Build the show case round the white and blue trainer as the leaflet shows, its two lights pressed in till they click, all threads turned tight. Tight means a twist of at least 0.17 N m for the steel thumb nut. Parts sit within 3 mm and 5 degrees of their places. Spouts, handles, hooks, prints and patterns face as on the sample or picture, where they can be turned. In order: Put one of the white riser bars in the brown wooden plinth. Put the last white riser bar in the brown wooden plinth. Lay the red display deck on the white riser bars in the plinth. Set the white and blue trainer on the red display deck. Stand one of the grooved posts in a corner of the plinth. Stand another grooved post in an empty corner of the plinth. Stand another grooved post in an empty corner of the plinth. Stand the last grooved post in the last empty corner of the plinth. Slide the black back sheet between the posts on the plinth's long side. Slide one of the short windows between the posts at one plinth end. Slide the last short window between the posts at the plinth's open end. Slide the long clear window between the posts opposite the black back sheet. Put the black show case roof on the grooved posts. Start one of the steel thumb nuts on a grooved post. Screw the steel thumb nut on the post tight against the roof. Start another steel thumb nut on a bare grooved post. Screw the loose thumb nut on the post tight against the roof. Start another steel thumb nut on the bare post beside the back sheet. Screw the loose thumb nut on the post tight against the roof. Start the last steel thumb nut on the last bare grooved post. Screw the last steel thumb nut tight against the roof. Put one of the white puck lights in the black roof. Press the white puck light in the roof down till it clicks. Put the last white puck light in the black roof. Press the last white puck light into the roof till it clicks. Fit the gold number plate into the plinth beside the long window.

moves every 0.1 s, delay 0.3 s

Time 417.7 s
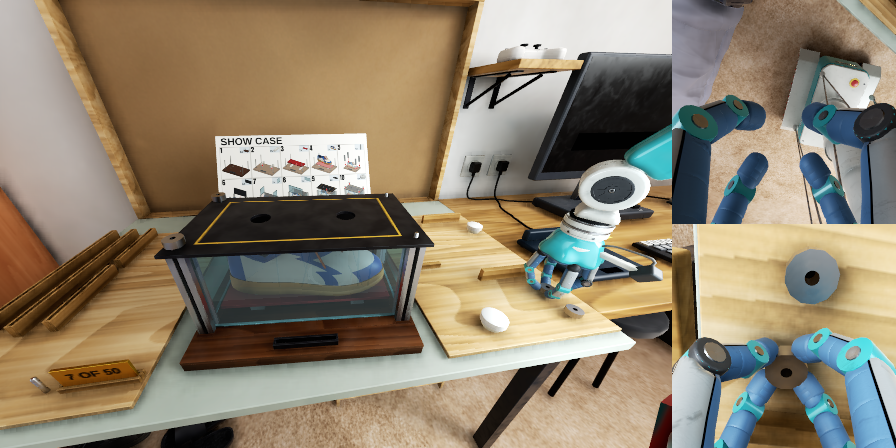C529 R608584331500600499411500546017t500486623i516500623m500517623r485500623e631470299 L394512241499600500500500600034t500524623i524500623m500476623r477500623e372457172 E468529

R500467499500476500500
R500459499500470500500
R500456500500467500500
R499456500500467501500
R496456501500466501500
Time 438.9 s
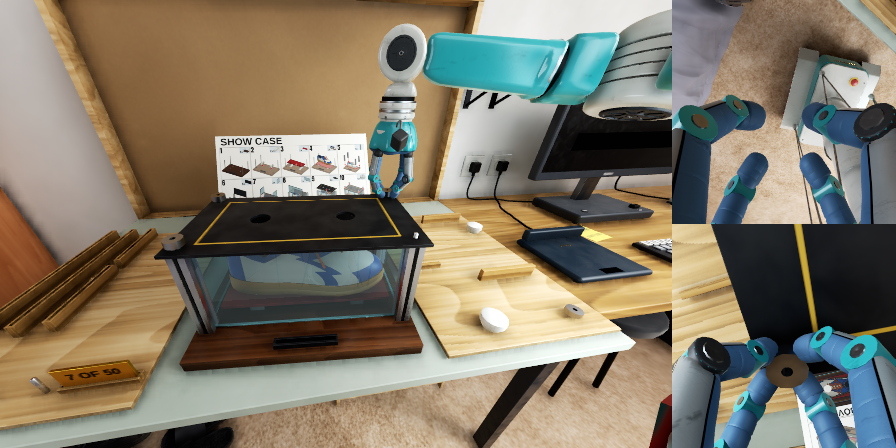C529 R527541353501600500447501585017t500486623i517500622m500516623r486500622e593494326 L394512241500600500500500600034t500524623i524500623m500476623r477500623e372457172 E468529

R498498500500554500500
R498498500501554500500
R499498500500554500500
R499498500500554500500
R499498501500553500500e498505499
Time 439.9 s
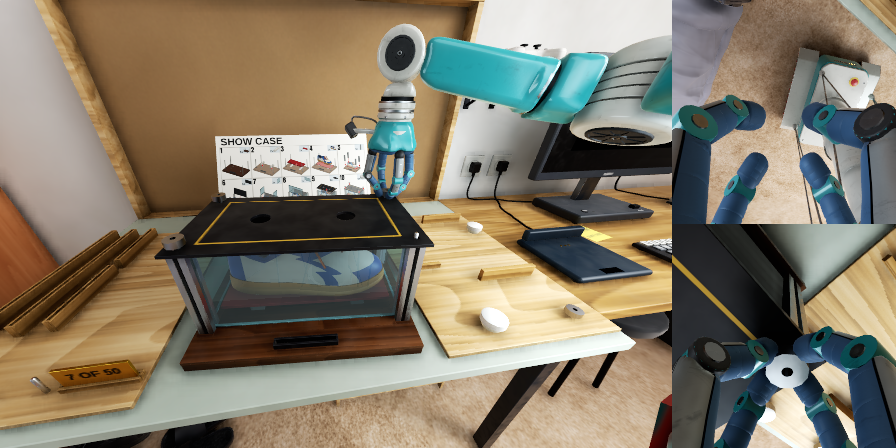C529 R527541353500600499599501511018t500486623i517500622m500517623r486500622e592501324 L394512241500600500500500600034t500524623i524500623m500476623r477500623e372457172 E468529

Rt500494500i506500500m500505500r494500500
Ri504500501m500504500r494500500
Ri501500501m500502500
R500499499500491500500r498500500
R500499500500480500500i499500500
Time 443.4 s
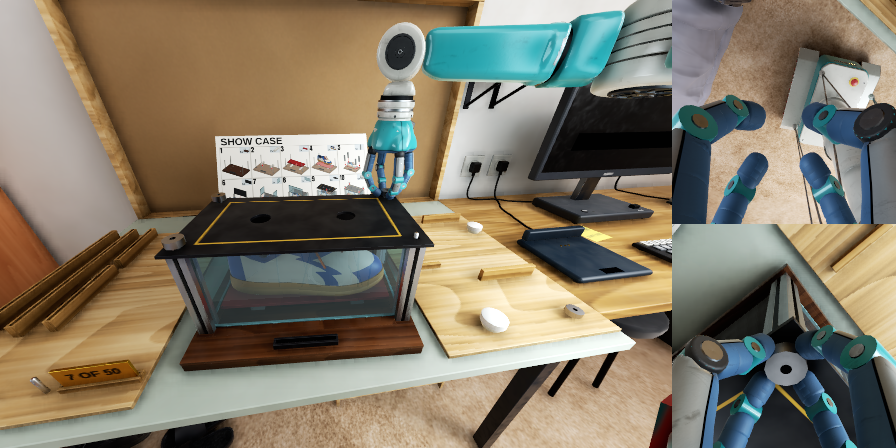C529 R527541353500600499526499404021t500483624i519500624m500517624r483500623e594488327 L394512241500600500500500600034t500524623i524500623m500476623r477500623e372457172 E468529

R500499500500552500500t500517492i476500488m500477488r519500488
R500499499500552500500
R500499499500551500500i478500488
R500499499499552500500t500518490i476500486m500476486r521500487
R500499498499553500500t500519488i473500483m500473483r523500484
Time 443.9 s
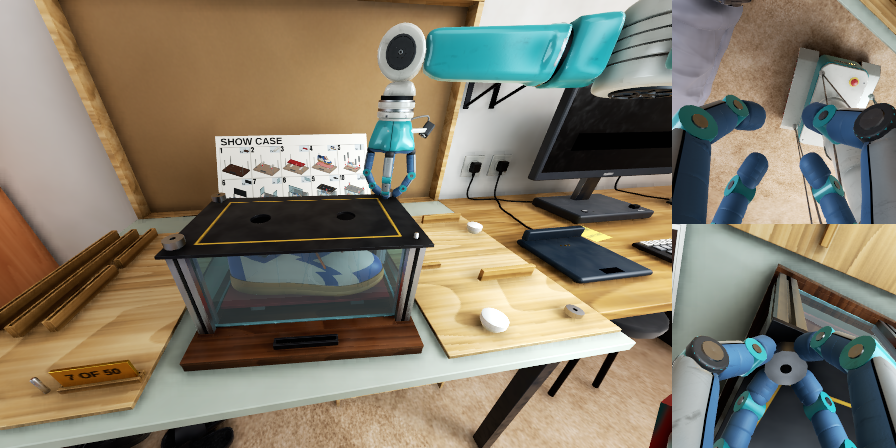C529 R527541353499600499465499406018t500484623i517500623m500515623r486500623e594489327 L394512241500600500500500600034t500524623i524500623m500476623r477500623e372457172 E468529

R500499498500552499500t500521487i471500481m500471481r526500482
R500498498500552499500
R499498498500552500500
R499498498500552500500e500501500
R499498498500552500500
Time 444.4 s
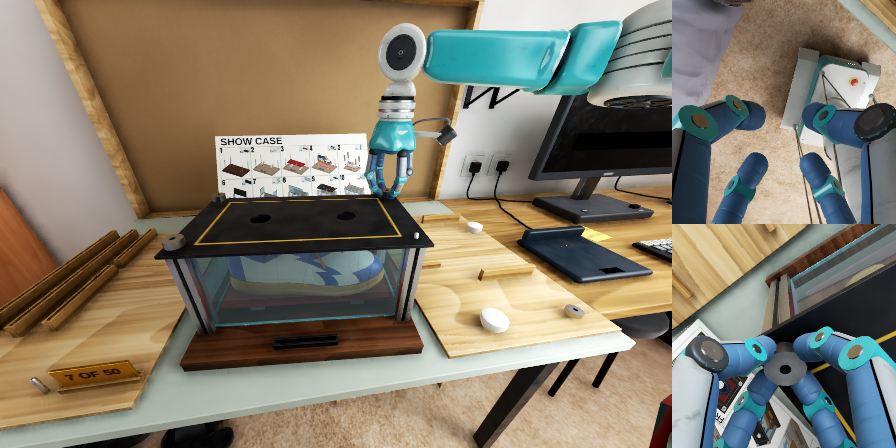C529 R527541353500600499403500477017t500485623i517500623m500515623r486500622e594491326 L394512241500600500500500600034t500524623i524500623m500476623r477500623e372457172 E468529

R499498498500552500500
R499498498500552501500
R498498498500552501500
R498498498500552500500
R498498498499552500500
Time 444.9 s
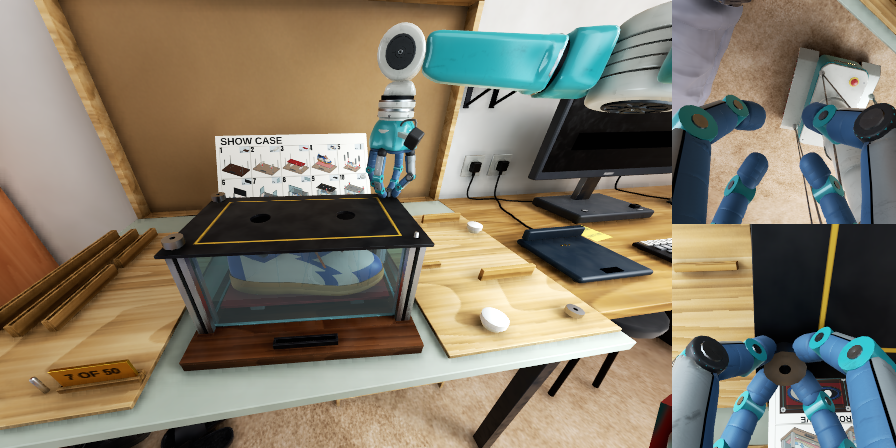C529 R527541353500600499427501568017t500485623i517500623m500515623r486500623e593492326 L394512241500600500500500600034t500524623i524500623m500476623r477500623e372457172 E468529

R498498498500553500500
R498498499500552500500
R498498499500551500500
R498498499500544500500
R498498499500532500500e499502500
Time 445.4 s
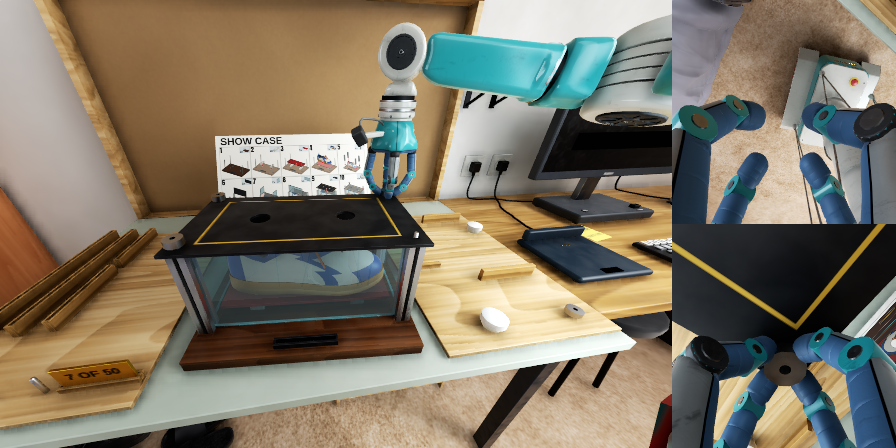C529 R527541353500600499517501599017t500485623i516500623m500515623r486500623e593496325 L394511241500600500500500600034t500524623i524500623m500476623r477500623e372457172 E468529

R498498499500519500500
R498498500500508501500
hold
hold
Rt500513493i482500490m501481490r517500490
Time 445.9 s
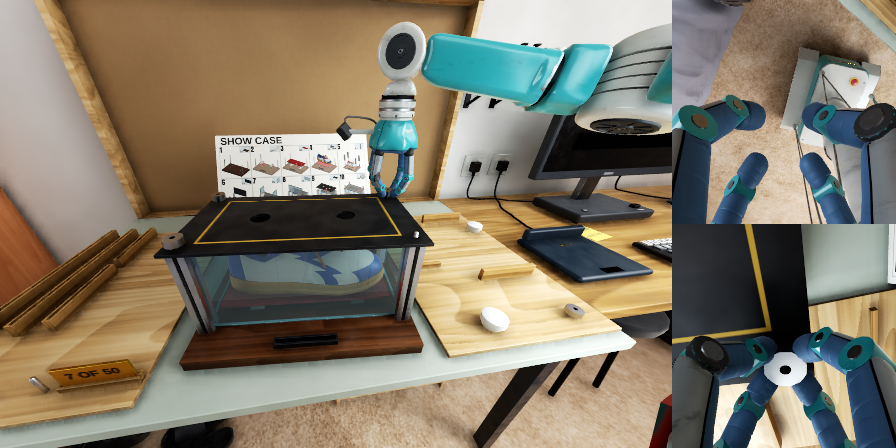C529 R527541353500600499575500566017t500485623i517500623m500515623r486500623e592498325 L394511241500600500500500600034t500524623i524500623m500476623r477500623e372457172 E468529

Rt500502499i497500499m500496499r503500499
Rt500499500i501500500m500501500r499500500
Rt500498500i502500500m500502500r498500500
R499499499t500497499i503500499m500503499r498500499
Rt500497500i504500500r498500499
Ri502500500m500502499
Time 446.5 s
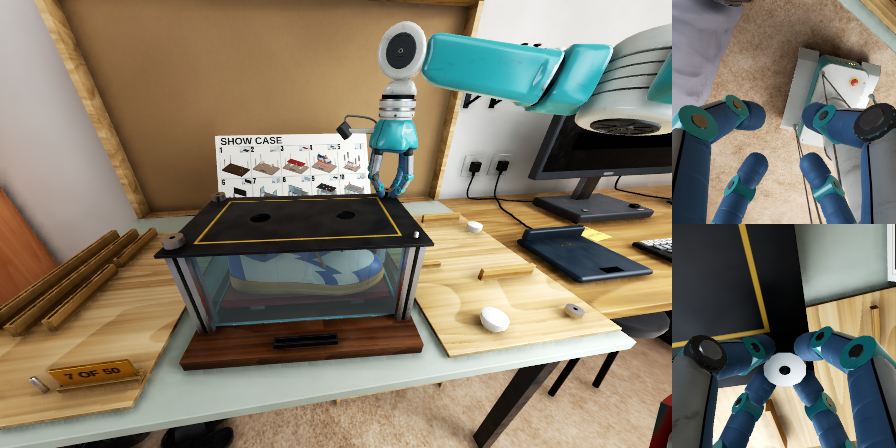C529 R527540353500600499577501564021t500483623i518500623m500518624r483500624e592498325 L394511241500600500500500600034t500524623i524500623m500476623r477500623e372457172 E468529

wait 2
Rm500501500r499500500
Rt500499500
hold
Rr499500500
R501495500t500497500i503500500m500503500r496500500
R501486500
R505480497500496500500t500497500i504500500m500503500r496500500e506485502
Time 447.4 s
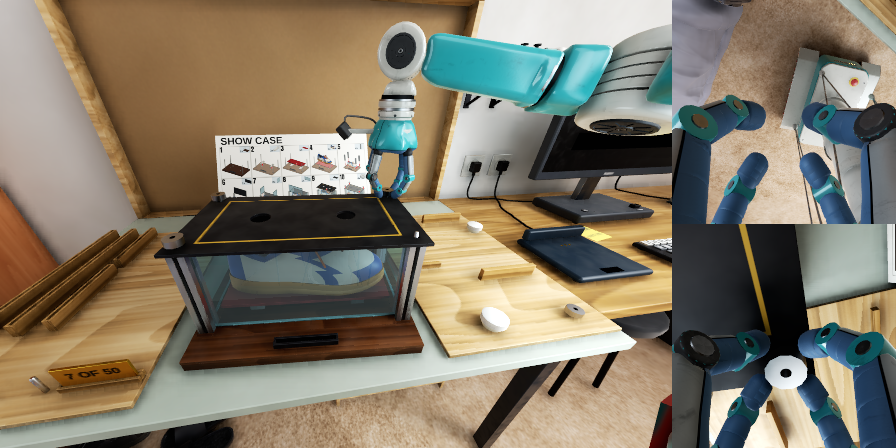C529 R527541353499600499577501564029t500479623i521500623m500521623r480500623e592498325 L394511241500600500500500600034t500524623i524500623m500476623r477500623e372457172 E468529

R518482492500487500500e519482497
R530487487501478500500
R537494484501471500500
R538498483500468500500
R536499484500467500500
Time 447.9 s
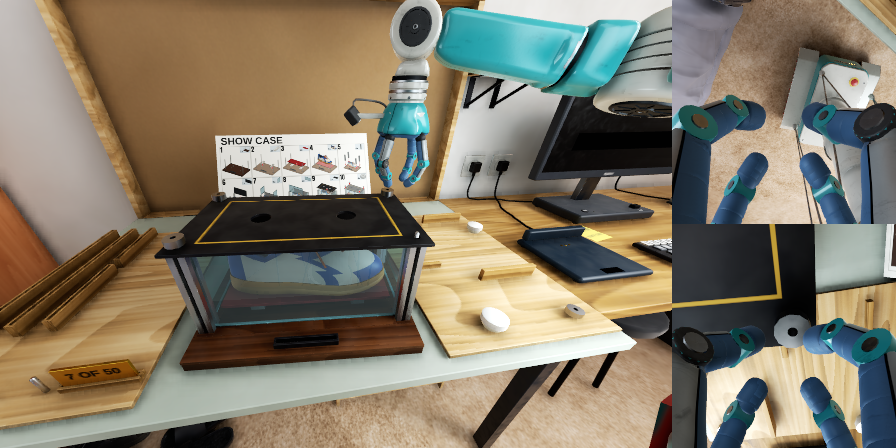C529 R532534351500600499567501574035t500476623i525500623m500524623r476500623e596493325 L394512241500600500500500600034t500524623i524500623m500476623r477500623e372457172 E468529

R535499485500466500500
R534498486500466500500
R532498487500467500500
R530499487500466500500
R530499487500466500500
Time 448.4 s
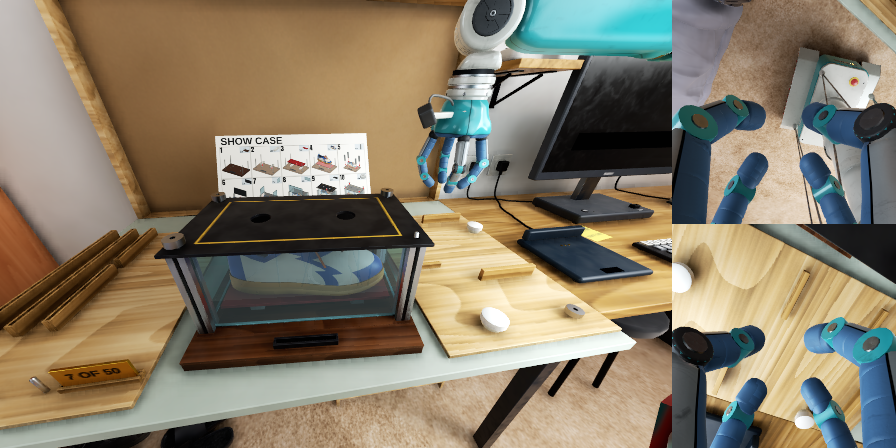C529 R552533342500600500512500599036t500476623i525500623m500525623r475500623e616483314 L394512241500600500500500600034t500524623i524500623m500476623r477500623e372457172 E468529

R530499487500466500500
R529499487500466499500
R529499487500465499500e491431478
R528499487500466500500e483435479
R530498487500466500500e484450479
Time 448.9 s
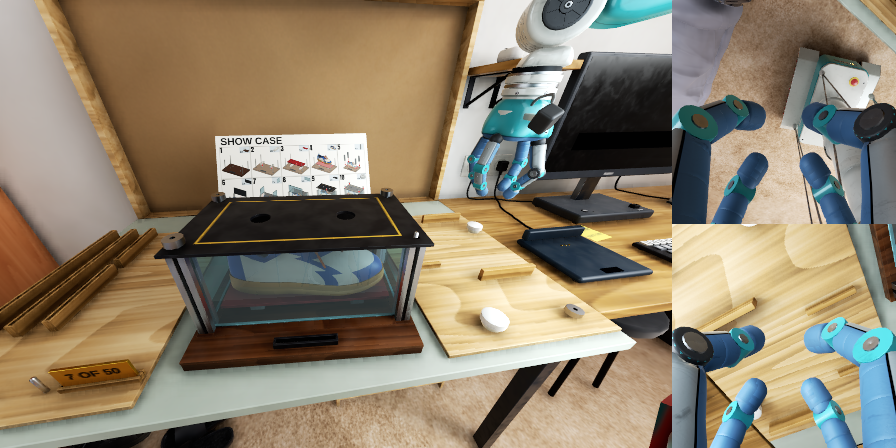C529 R568533335499600499450500587036t500476623i525500623m500525623r475500623e628463301 L394511241500600500500500600034t500524623i524500623m500476623r477500623e372457172 E468529

R531498487500466500500
R532499487500466500500
R533500485500465500500
R536501484500465500500
R536508484500467500500
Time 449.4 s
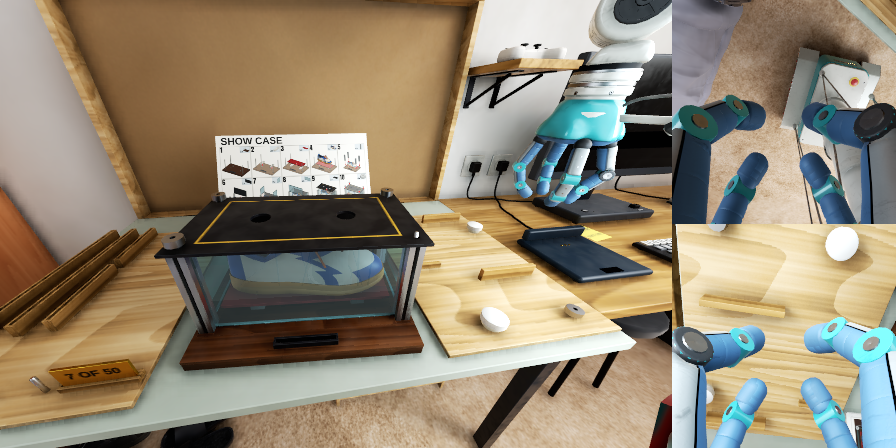C529 R585533328500600499409500541036t500476623i525500623m500525623r475500623e622433289 L394511241500600500500500600034t500524623i524500623m500476623r477500623e372457172 E468529

R535522485499470500500
R530533487499476499500
R521539491500484499500
R512542494500490500500
R507543497500495500500
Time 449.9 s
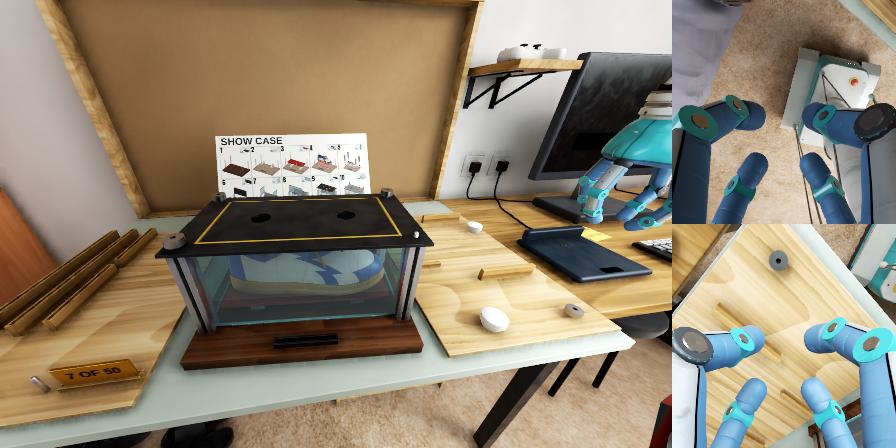C529 R604540320499600499402499483036t500476623i525500623m500525623r475500623e622428281 L394511241500600500500500600034t500524623i524500623m500476623r477500623e372457172 E468529

R504542499
R502542499501499499500
R501539500
R500530500
R500520499
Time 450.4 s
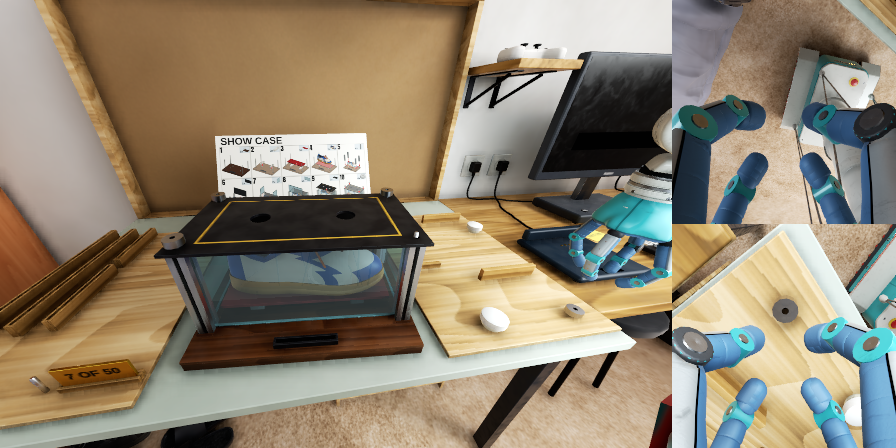C529 R609564318499600499405499469036t500476623i525500623m500525623r475500623e628444291 L394511241500600500500500600034t500524623i524500623m500476623r477500623e372457172 E468529

R500508500
hold
R500498500
hold
R500501499
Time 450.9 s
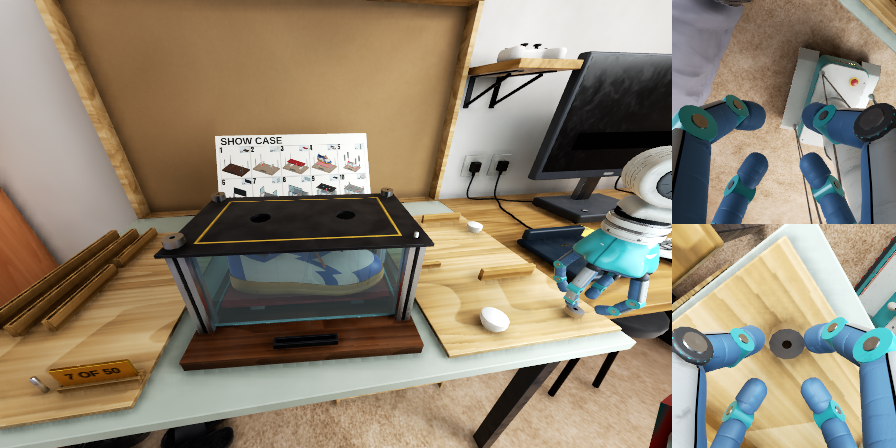C529 R609576318500600499405500468036t500476623i525500623m500525623r475500623e631458295 L394511241500600500500500600034t500524623i524500623m500476623r477500623e372457172 E468529

R500509499500501500500
R500515498
R500515498
R500511499
R500505499
hold
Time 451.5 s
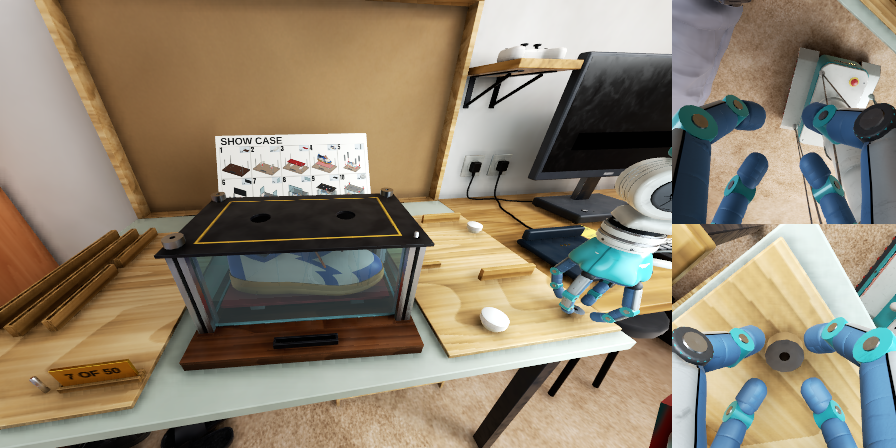C529 R609581317500600499405500469036t500476623i525500623m500525623r475500623e632461296 L394511241500600500500500600034t500524623i524500623m500476623r477500623e372457172 E468529

R501499500
Rt500506500i495500500m500495500r504500500
R500499500
Rt500506500m500495500
Rt500506500i495500500m500495500r504500500
Rt500505500i495500500m500495500r504500500
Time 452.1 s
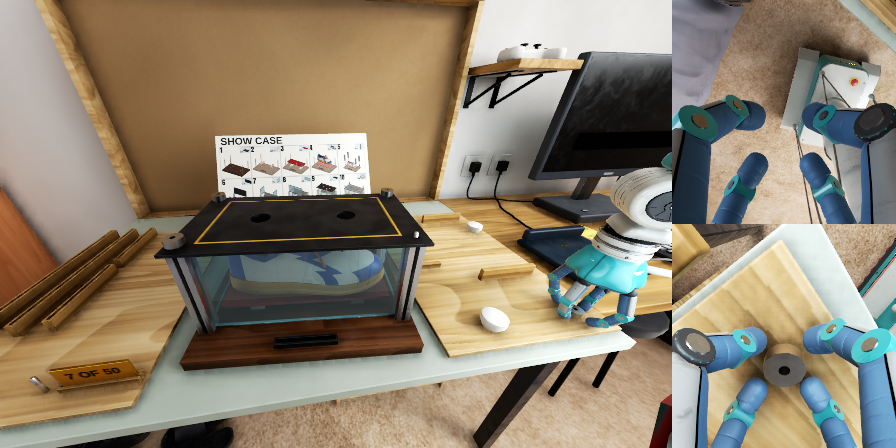C529 R609583317500600499405500469034t500477623i524500623m500524623r476500623e632465296 L394511241500600500500500600034t500524623i524500623m500476623r477500623e372457172 E468529

Rt500502500i495500500m500495500r504500501
Rt500500499i495500500m500499499r504500500
Ri500500499r505500500
Rt500505498i496500498m500494498r504500498
Rt500512494i485500492m500482492r514500492
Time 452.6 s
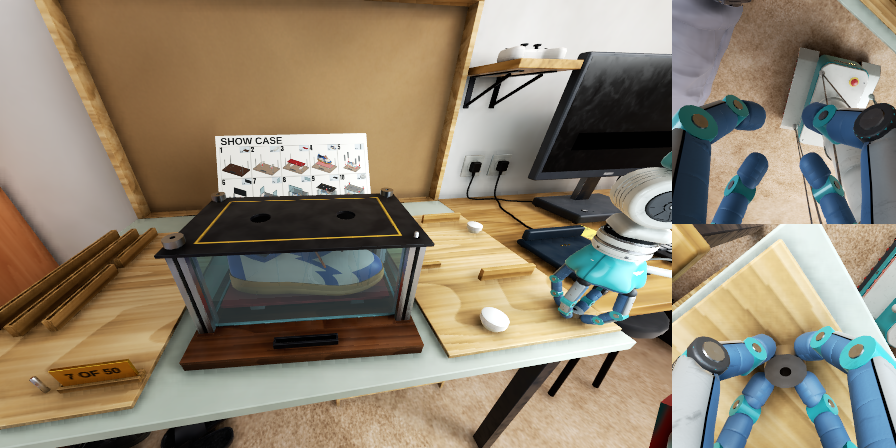C529 R609583317500600499405500469022t500484624i517500624m500518624r482500623e632465296 L394511241500600500500500600034t500524623i524500623m500476623r477500623e372457172 E468529

Rt500516492i477500488m500476488r520500488
hold
hold
hold
R500487499500493500500
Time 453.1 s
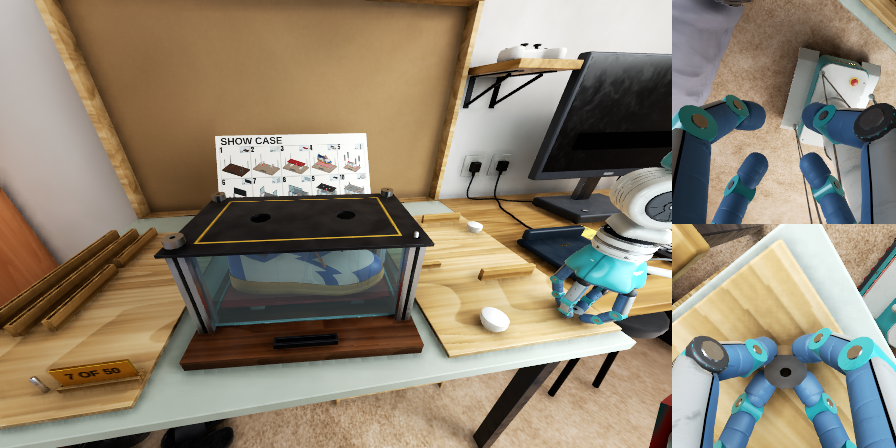C529 R609583317500600499405500469018t500485623i516500623m500517623r484500622e632465296 L394511241500600500500500600034t500524623i524500623m500476623r477500623e372457172 E468529

R500475499500485500500
R500464500500477501500
R500457500500471501500
R500455500500468500500
R498455499500467500500
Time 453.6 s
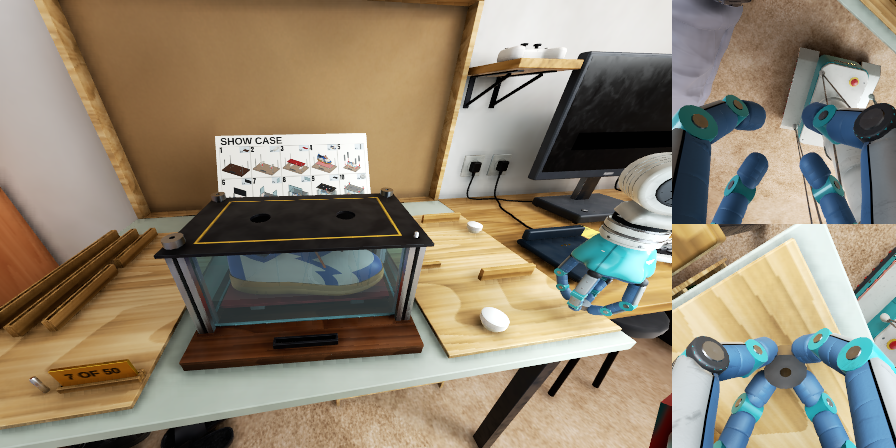C529 R609576317500600499411499455018t500485623i516500623m500517623r484500622e631460296 L394511241500600500500500600034t500524623i524500623m500476623r477500623e372457172 E468529

R495455499499466500500
R491455499499466500500
R485458499500467500500
R478461499500467500500
R468466499500467500500
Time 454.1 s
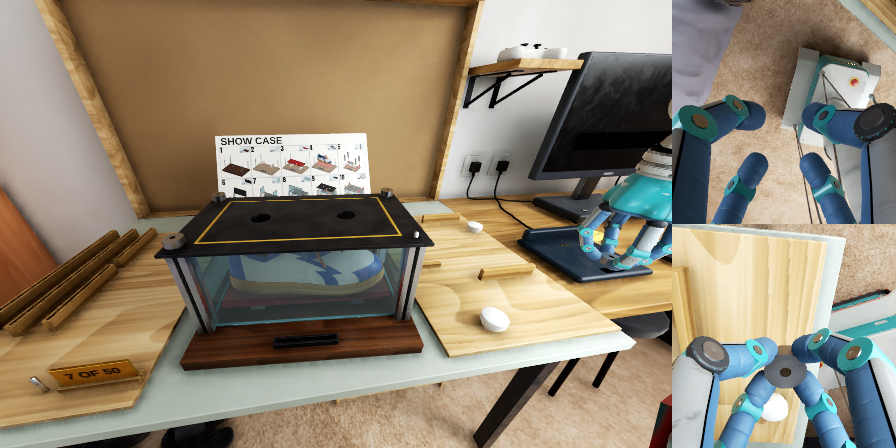C529 R607552317500600499453499412018t500485623i516500623m500517623r484500622e625437288 L394511241500600500500500600034t500524623i524500623m500476623r477500623e372457172 E468529

R459471499500467500500
R452479499500467500500
R448486498500467501500
R446493498499468501500
R445497499499469500500
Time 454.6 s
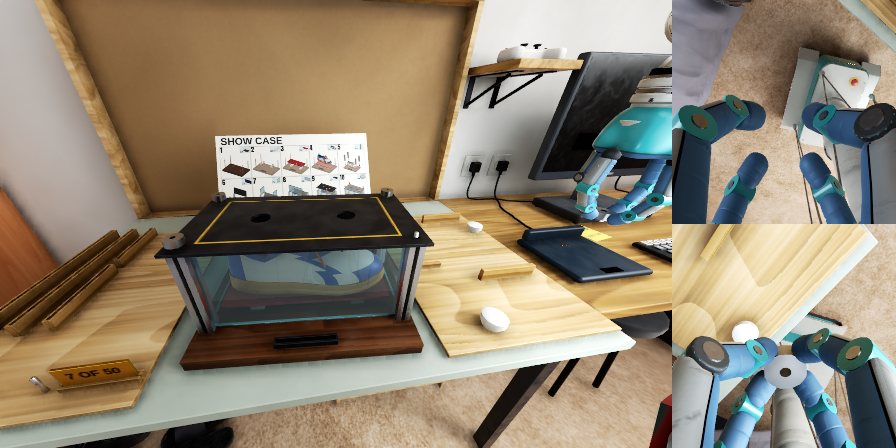C529 R590534317500600500514500401018t500485623i516500623m500517623r484500622e622427280 L394511241500600500500500600034t500524623i524500623m500476623r477500623e372457172 E468529

R447499499500470501500
R448499499500470501500e497581550
R447498498500469501500
R445498497500468500500
R446500497500468500500e451553544
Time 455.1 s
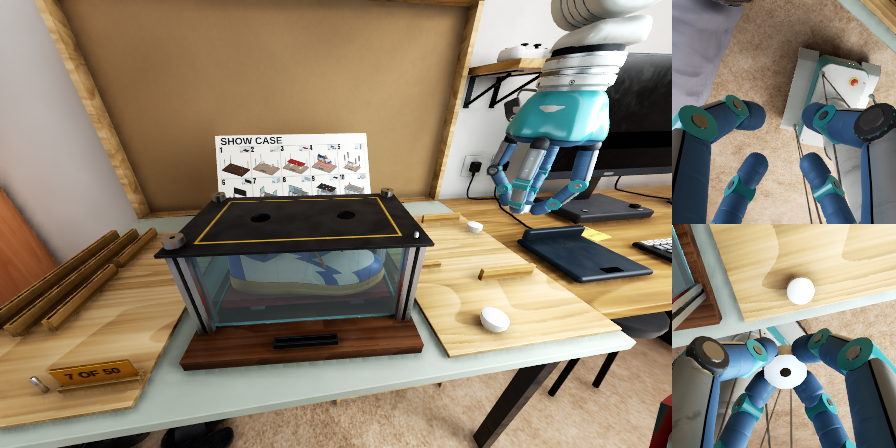C529 R561531315500600498569499427018t500485623i516500623m500517623r484500622e627450296 L394511241500600500500500600034t500524623i524500623m500476623r477500623e372457172 E468529

R451502497500468500500t500514493i479500488m501478487r518500490e451537534
R468508497500474500500e465524519
R484514498500481501500
R495511499500490501500
Rm501478488
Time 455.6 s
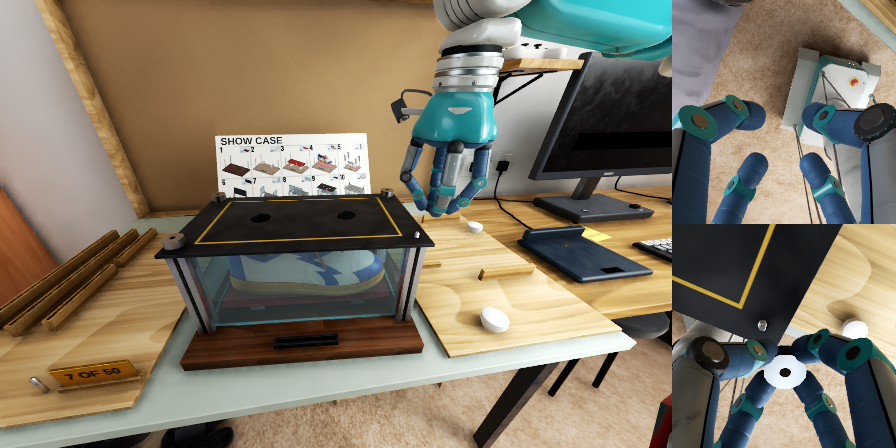C529 R533532315500600498598499480018t500485623i515500623m500516623r484500622e607484321 L394512241500600500500500600034t500524623i524500623m500476623r477500623e372457172 E468529

hold
R501499499500500500500m501478488
Rm501478488
R500501498m501478488
R500503498m501478488
R500504498m501478488
